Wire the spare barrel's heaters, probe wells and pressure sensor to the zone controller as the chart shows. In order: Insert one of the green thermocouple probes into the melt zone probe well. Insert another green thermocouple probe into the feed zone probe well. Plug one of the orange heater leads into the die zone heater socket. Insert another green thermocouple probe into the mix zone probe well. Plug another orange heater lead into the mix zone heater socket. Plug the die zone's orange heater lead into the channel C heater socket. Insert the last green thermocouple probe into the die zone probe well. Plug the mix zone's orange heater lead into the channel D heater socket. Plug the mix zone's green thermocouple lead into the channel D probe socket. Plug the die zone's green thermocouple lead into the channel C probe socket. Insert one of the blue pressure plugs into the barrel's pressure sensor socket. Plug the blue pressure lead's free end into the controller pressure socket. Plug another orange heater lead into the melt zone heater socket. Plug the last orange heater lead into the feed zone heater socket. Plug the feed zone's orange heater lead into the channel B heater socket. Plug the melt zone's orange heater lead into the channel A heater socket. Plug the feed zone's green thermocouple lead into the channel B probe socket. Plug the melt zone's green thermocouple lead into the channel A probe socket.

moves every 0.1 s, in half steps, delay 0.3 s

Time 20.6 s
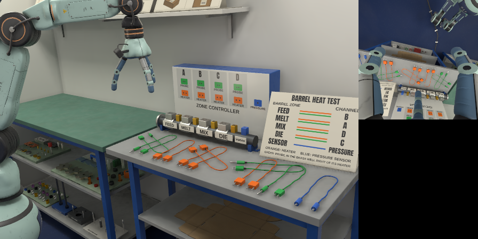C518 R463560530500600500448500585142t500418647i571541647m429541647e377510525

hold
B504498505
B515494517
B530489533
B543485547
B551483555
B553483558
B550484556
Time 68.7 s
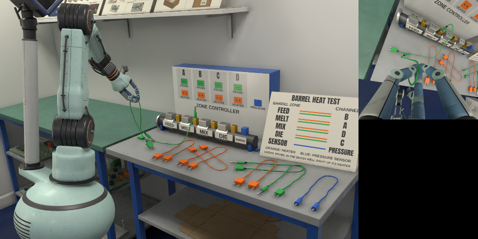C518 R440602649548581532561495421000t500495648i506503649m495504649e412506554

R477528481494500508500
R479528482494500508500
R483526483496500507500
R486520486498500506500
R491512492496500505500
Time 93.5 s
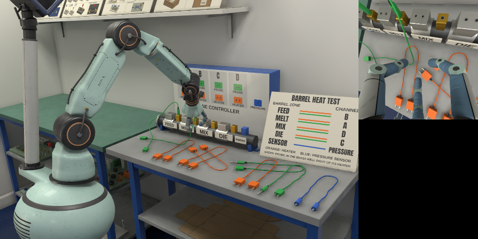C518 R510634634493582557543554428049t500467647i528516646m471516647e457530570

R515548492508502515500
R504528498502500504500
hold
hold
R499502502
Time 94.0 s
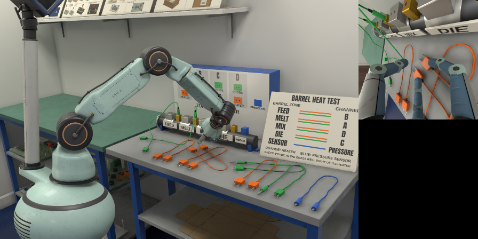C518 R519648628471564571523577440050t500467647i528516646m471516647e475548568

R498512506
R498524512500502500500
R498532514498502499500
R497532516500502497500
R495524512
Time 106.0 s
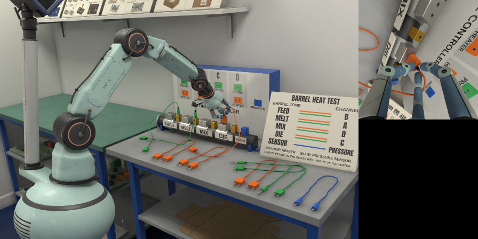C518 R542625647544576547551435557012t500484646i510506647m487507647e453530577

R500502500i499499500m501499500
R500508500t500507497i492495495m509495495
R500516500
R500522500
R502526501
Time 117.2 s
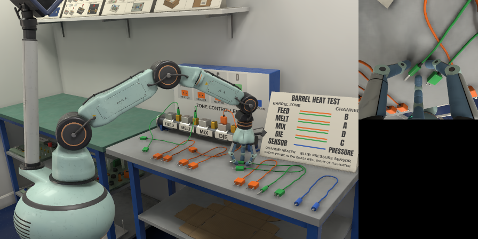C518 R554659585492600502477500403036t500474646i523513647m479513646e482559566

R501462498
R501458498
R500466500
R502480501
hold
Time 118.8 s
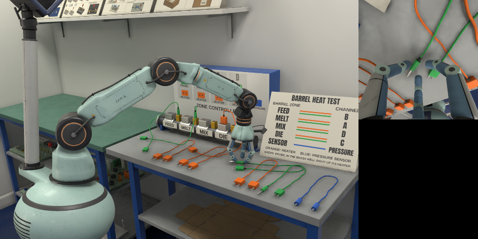C518 R553657585493600502463499407035t500474646i522513647m479513646e481556566

R500502500t500505500i495497500m504498500
R500504500t500505500i495497500m504498500
Rt500505500i495497500m504498500
R500504500t500499500i498499500m504497500
R500506500t500499500i500500499m505497500
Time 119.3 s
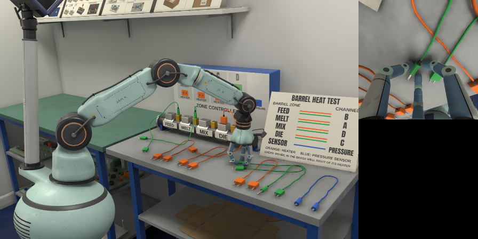C518 R552659585493600502462499408021t500481647i516509647m484510647e481557566

R500508500
Rm505496500
Rt500506497i494496497m506495496
R500508500t500511495i487492494m512492492
R500506500t500515493i483489490m516489488
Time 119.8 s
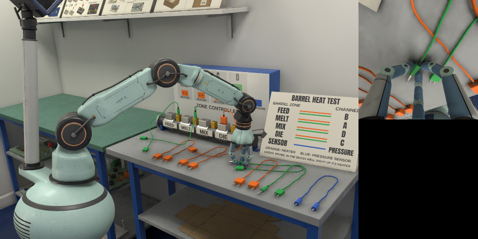C518 R553659585493600502462500408017t500481647i514508646m488508647e481557566

R498502499500500500500m512490491
R498498499i488491492m511490492
R500490500m510491492
R500482500
R500476500
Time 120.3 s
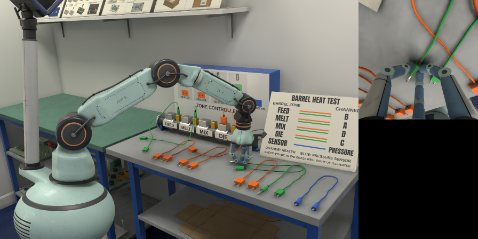C518 R553660585493600503462500408007t500483646i507506644m495506644e481557566

R500478500
R500486500
hold
hold
hold
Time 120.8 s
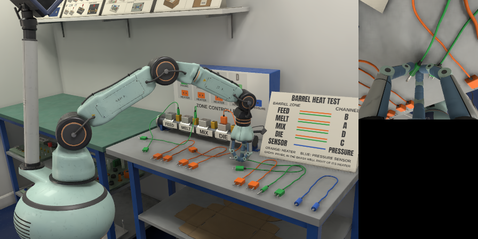C518 R553655585493600503462500408007t500483646i507506644m495506644e480555565

R494484508501498498500
R484468516502494494500
R471448525503488484500
R460432535505484473500
R454428542508478462500
R452434545509474455500
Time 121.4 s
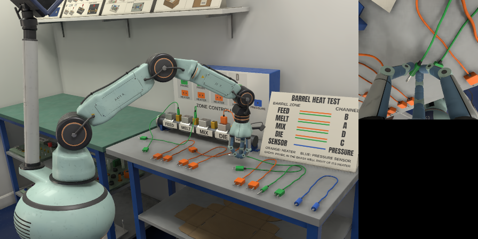C518 R550650587497600504465502406007t500483646i507506644m495506644e474546566

R450440550508470450500
R449442551509468445500
R451448555511466444500
R455456557509468442500
R458460559509468442500
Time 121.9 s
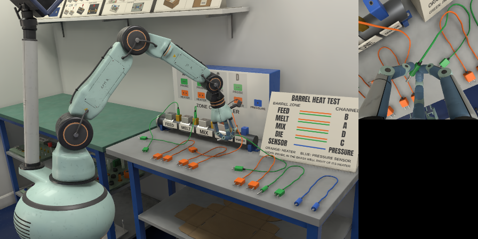C518 R539632600534593514492518402007t500483646i507506644m495506644e448521566

R460464566508468444500
R463470576509470442500
R469474581509470442500
R479482587511472444500
R489492595512474442500
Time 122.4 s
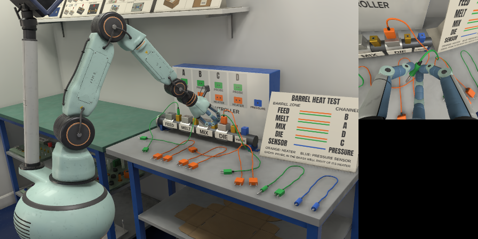C518 R528620616569563536532519407007t500483646i507506644m495506644e435515566

R505506600514478446500
R517518601514484452500
R526530587514490462500
R529532571511492475500
R527526549509496486500
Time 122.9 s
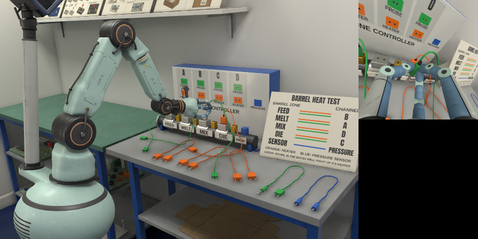C518 R526616641580519557558503418007t500483646i507506644m495506644e447528582

R519518527505498494500
R511510512
hold
R502500501
hold
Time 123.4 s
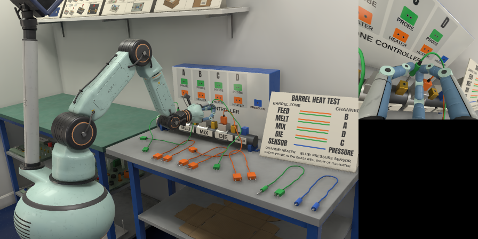C518 R531621655579502561561498421007t500483646i507506644m495506644e454541591

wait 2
R501504498
R501508498
R501512498499502502500
R500516500
R500518500
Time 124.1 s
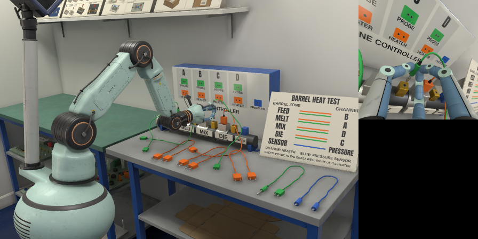C518 R532622656579502561561498421007t500483646i507506644m495506644e455542592

R501516498
R501512498
R500508500
hold
R500502500
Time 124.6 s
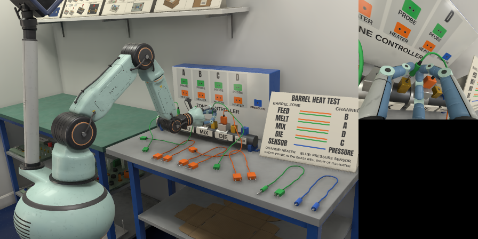C518 R532626656579503561561498421007t500483646i507506644m495506644e456545593

hold
hold
R500508500t500517492i486489490m514489490
R500516500t500525485i477484480m523484480
R500522500t500527483i475483477m525483477
R500526500t500528483i474483477
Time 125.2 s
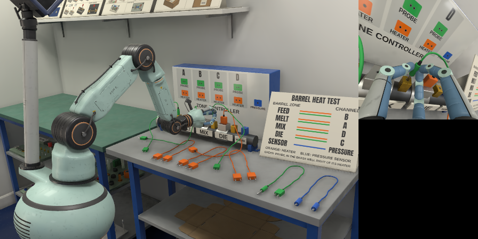C518 R532628655579503561561498421007t500483646i507506644m495506643e456546594

R502528501m525482476
R500532500
R501534498m524482477
R501526498
hold
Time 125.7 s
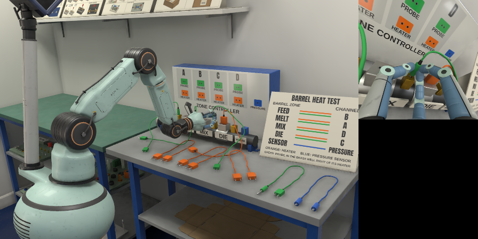C518 R532632656579502561561499421006t500484646i507506643m497506643e458550596

R501518498
R501510498
R501504498
R501504498
hold
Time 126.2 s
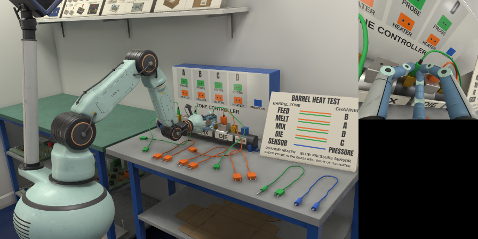C518 R532633656579501561561499421006t500484646i507506644m497506643e458551596

hold
R500500500
R500498500
R501500498m524482476
R501502498t500527484m524483477
Rt500519489i483488485m515487485
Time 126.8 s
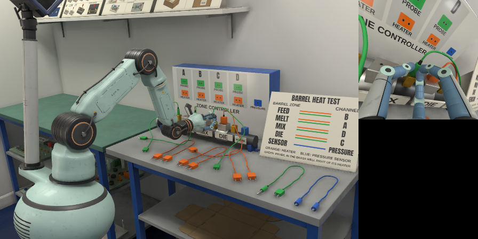C518 R532633656579503561561499421005t500484646i507506644m497506644e458550596

Rt500504497i500498498m497498498
Rt500492501i514506503m483506503
Rt500491501i515506504m482507504
Rt500491501i514506503m482506504
R500502503t500496500i506503501m486504502
Rt500499500m491501501
Rt500501500
